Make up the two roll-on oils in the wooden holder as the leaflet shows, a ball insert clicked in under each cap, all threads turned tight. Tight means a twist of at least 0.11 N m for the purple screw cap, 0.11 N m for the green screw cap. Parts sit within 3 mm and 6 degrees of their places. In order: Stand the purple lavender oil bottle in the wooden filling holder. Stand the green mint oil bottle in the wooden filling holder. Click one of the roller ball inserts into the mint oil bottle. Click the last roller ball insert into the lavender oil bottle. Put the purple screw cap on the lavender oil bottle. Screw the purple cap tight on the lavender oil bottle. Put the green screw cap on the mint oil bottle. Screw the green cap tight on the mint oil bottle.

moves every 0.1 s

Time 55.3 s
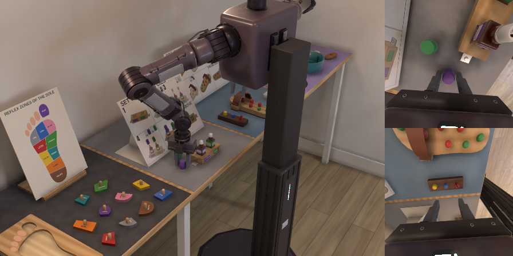C531 R546767781485597479582500443046e619663811 L483800680501600501594500467037e446682631

L501500500500500501495
hold
L501500499500500500495
hold
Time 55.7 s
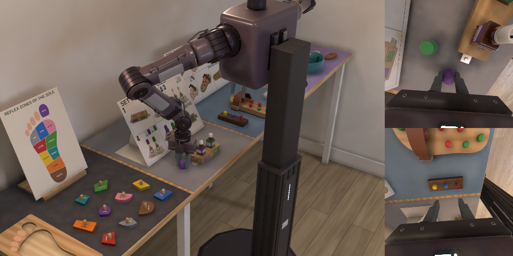C531 R546767781485597479582500443046e619663811 L483800680500600501594500467027e445682631

L500500499500500500495
hold
L500500499500500500495
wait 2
L500497499
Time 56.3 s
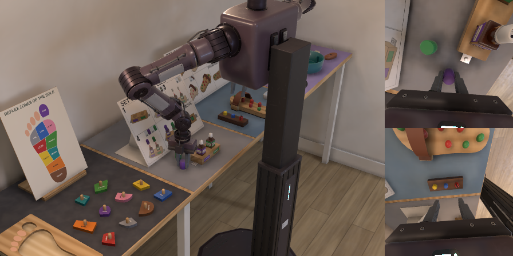C531 R546767781485597479582500443046e619663811 L483800680500600500594500467026e445682631

L500493499
L498485500500497500500
L493476502500494500500
L485469508500491500500
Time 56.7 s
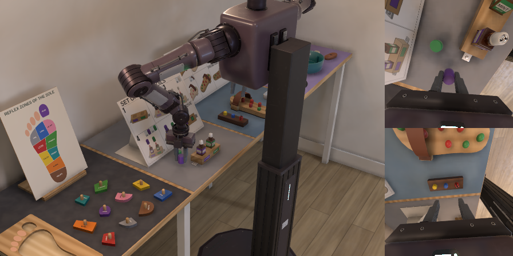C531 R546767781485597479582500443046e619663811 L481792681500600501596500473026e446679628

L477465515498488501500e494485503
L480465522496486501500e489490520
L488467527495485501500e486495531
L507469525497486500500e489499534
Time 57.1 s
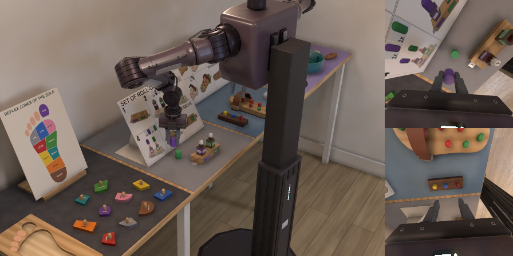C531 R546767781485597479582500443046e619663811 L474777691500600496600500494026e442674634

L525469520499486500500e491501533
L540472512501488500500e493502535
L548477506502490500500e493500542
L546486502503491500500e496500546
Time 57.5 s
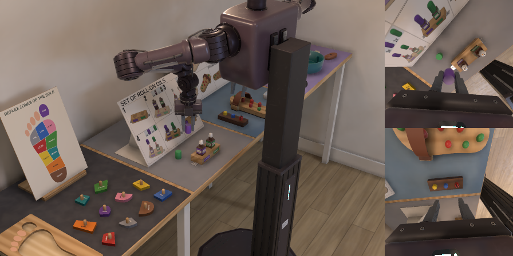C531 R546767781485597479582500443046e619663811 L491765696500600498599500511026e438674650

L539494501503493500500e498500546
L528501500502495500500e501504535
L517506499501496500500
L509506498
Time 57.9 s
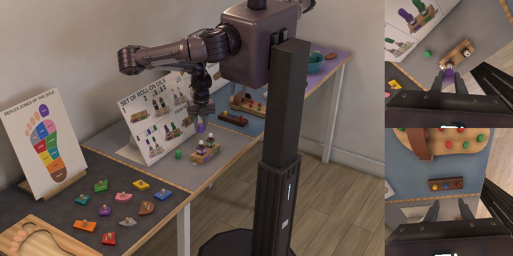C531 R546767781485597479582500443046e619663811 L502766697500600500598500517026e438676665

L503504498
L501502498
hold
hold
hold
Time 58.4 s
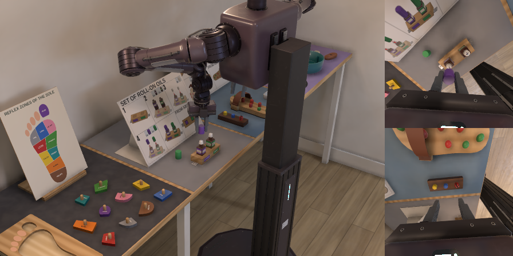C531 R546767781485597479582500443046e619663811 L503767696500600500598500518026e439677666

hold
hold
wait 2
L501506498
L501512498
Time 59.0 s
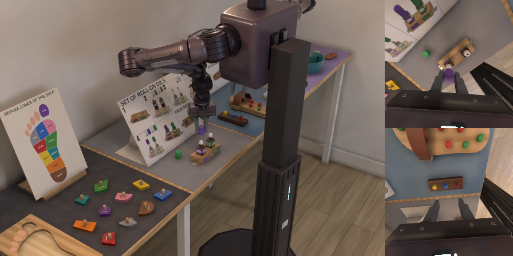C531 R546767781485597479582500443046e619663811 L503769696500600500598500518026e439678666

L500515498
L500517498
L500517498
L500517499
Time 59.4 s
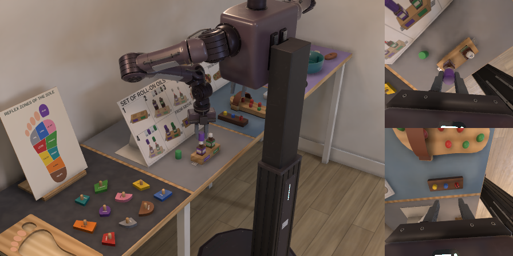C531 R546767781485597479582500443046e619663811 L502777696500600500598500518026e440682664

L501515499
L501512499
L500509499
L500506499
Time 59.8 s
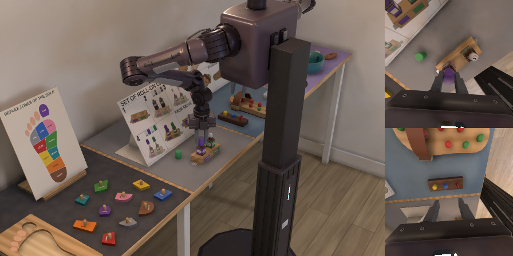C531 R546767781485597479582500443046e619663811 L502782696500600500598500518026e441685663

L501503499e499499503
L501502499500501500500
L501502499500510500500
L501502499500522500500
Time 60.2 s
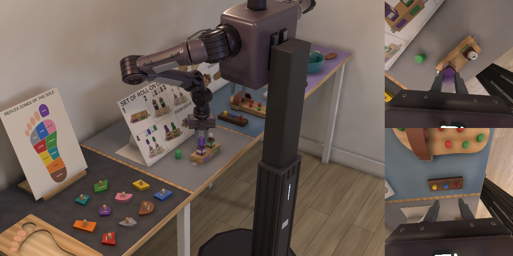C531 R546767781485597479582500443046e619664811 L503782696500600500600500507026e441684664

L501502499500537499500
L501502499500548500500
L501502499500552500500e500497507
L501502499499553500500
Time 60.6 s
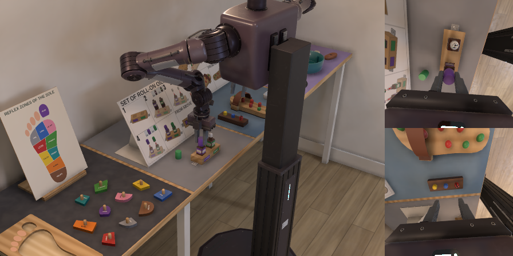C531 R546767781485597479582500443046e619664811 L502782696500600500580500440026e440682667

L501502498500553500500e501501499
L501502498500553500500
L501502498500553500500e500501499
L501502498499553500500e500502500
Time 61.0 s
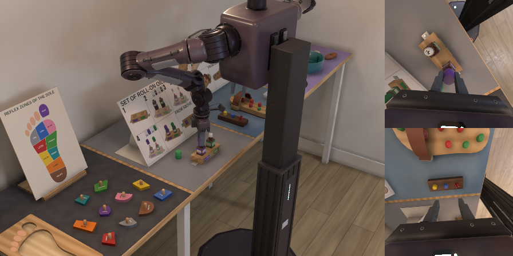C531 R546767781485597479582500443046e619663811 L502782696500600500522500402026e440682667

L501502498499553500500e501503500
L501502498500554500500
L501502498500554500500e500501499
L501502498499553500500
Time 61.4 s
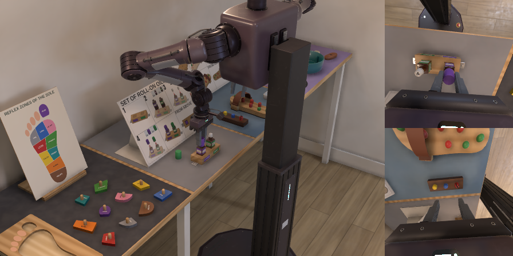C531 R546767781485597479582500443046e619663811 L502782696500600500436500423026e440682667

L501502498499553500500e500503499
L501502497499553500500
L501502497500553500500e500501499
L500502497499554500500e499500500
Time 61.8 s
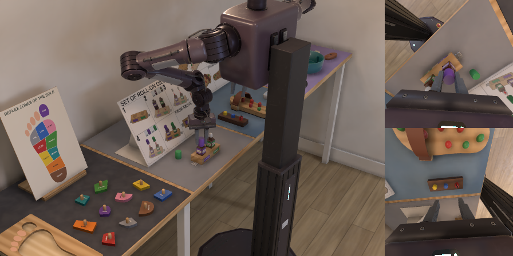C531 R546767781485597479582500443046e619664811 L503782696500600500400500493026e440682667

L500502497499553500500e500501499
L500502497500553500500e500499500
L500502497500554500500e500501499
L500502498499553500500e500500503
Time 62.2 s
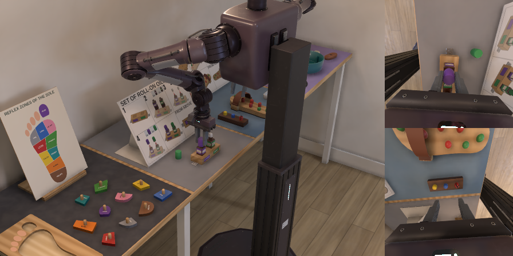C531 R546767781485597479582500443046e619664811 L503782696500600500426500567026e440682667

L500502498499553500500e500501500
L500502498500553500500e500500500
L500502498500553500500e499500500
L500502498500552500500
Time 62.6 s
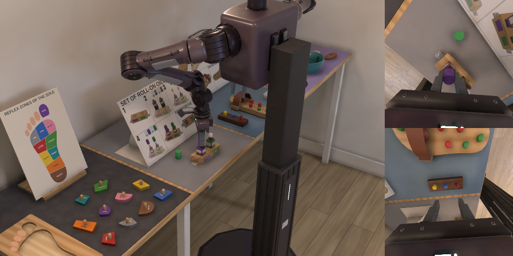C531 R546767781485597479582500443046e619664811 L503782696500600500497500600026e440682668

L500502498500542500500
L500502498500529500500
L500502498500516500500
hold
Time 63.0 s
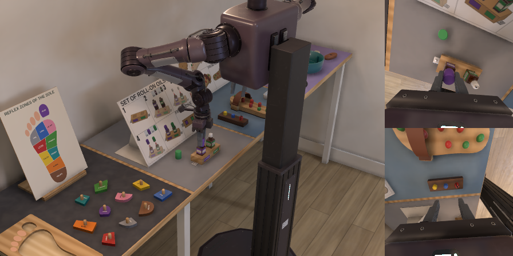C531 R546767781485597479582500443046e619664811 L503783696500600500533500594026e440679671

hold
L500502498500500500510
L500502498500500500509
hold
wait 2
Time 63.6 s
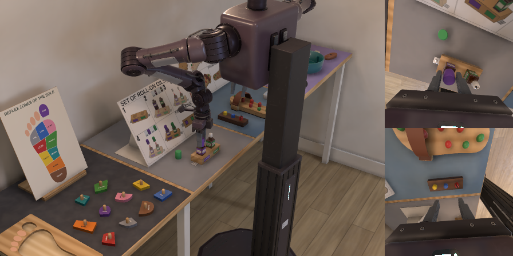C531 R546767781485597479582500443046e619664811 L503783696500600500534500594035e440679671

L500500499
L500499499500498500500
L500498499500489500500
L501497499500479500500
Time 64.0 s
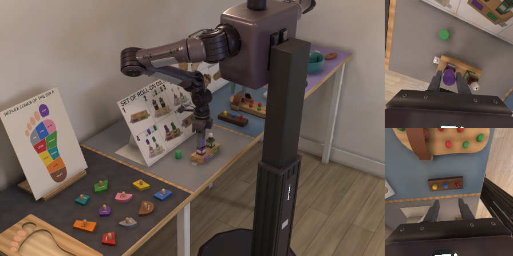C531 R546767781485597479582500443046e619664811 L503783696500600500527500596035e440680670

L501498499500466500500
L501500499500456500500
L500500498500452500500
L500500498501451501500
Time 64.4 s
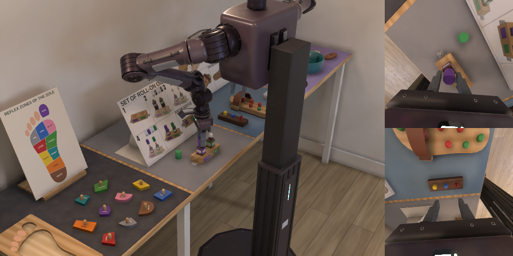C531 R546767781485597479582500443046e619664811 L503782696500600499465501594035e440684665

L500500499501451501500
L500500499500452500500
L500500499500452500500
L500499499500451500500
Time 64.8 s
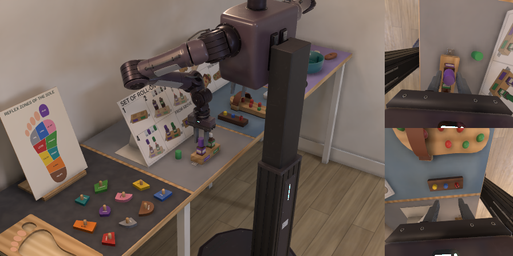C531 R546767781485597479582500443046e619664811 L503782696500600500415500553035e442688660

L500499499500451500500
L501500499500451500500
L501500499500452501500
L500500499500452501500e502505495
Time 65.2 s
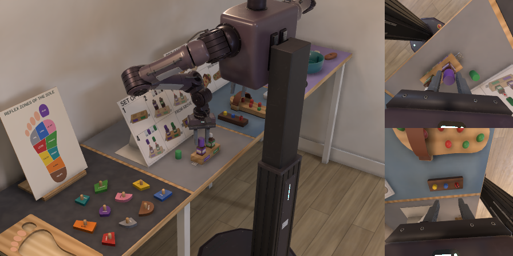C531 R546767781485597479582500443046e619664811 L503782696500600499404500472035e444692655

L500500499500451500500
L501500499501451500500
L501500498500451500500
L500500498500451500500
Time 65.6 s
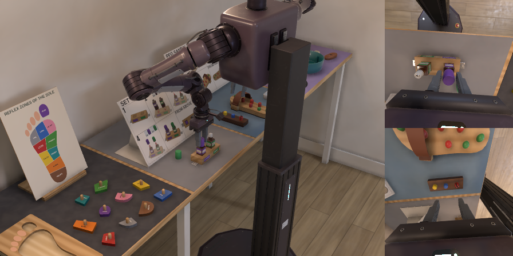C531 R546767781485597479582500443046e619664811 L503782696500600500441500419035e445695651

L500500499500451501500
L501500500500451501500
L501499500500451500500e503504495
L500499499500453500500
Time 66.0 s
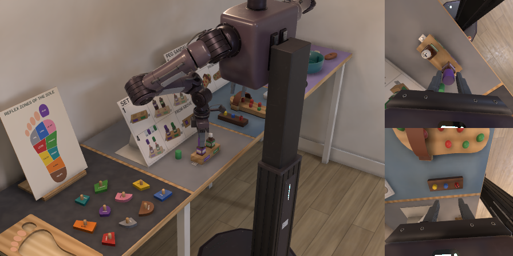C531 R546767781485597479582500443046e619663811 L503782696500600500522500403035e447697648

L500500498500462500500
L500500499500473500495
L500500499500485500500
hold
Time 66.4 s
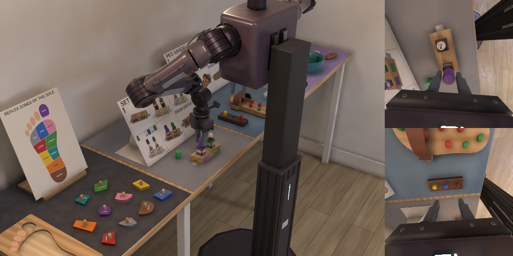C531 R546767781485597479582500443046e619663811 L503782696501600500561499421035e449699647

hold
hold
L501500499500500500495
hold
